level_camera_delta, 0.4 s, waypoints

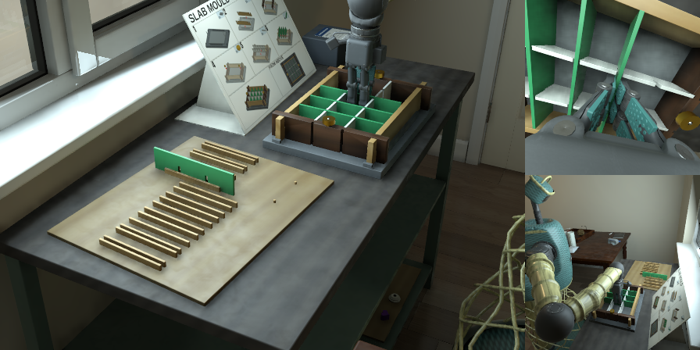R 224 681 1468, -1 100 -1, 49 1 87, 4. Camera 754, 0 52 85, 100 0 0

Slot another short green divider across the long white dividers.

R501504500500500500496
